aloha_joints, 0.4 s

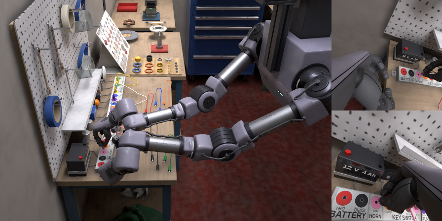R joints 47 -16 41 -40 -62 52, 723 -153 75, 5 -1 -100, 85 -53 5, 2, tips 15 38 124, 21 53 125, 5 57 126, -12 43 55, -28 40 50. L joints 51 -8 51 30 -81 38, 682 40 124, -29 -77 -56, -86 -5 51, 10, tips 16 -29 108, 22 -64 109, 5 -43 74, -11 -40 66, -27 -38 59. Torso joints 523. Base. Camera 679 994 1000, -16 -81 -56, -98 19 0
[0.888, -0.140, 0.897, 0.516, -1.406, 0.658, 0.10, 0.016, -0.029, 0.108, 0.022, -0.064, 0.109, 0.005, -0.043, 0.074, -0.011, -0.040, 0.066, -0.027, -0.038, 0.059, 0.828, -0.284, 0.720, -0.701, -1.077, 0.905, 0.03, 0.015, 0.038, 0.124, 0.021, 0.053, 0.125, 0.005, 0.057, 0.126, -0.012, 0.043, 0.055, -0.028, 0.040, 0.050, 0.523, 0.000, 0.000, 0.000]

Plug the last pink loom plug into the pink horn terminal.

[0.888, -0.140, 0.897, 0.516, -1.406, 0.658, 0.10, 0.016, -0.029, 0.108, 0.023, -0.064, 0.109, 0.005, -0.043, 0.074, -0.011, -0.040, 0.066, -0.028, -0.037, 0.059, 0.827, -0.282, 0.708, -0.704, -1.065, 0.914, 0.00, 0.017, 0.052, 0.119, 0.021, 0.047, 0.123, 0.005, 0.048, 0.122, -0.012, 0.043, 0.055, -0.027, 0.040, 0.051, 0.523, 0.000, 0.000, 0.000]
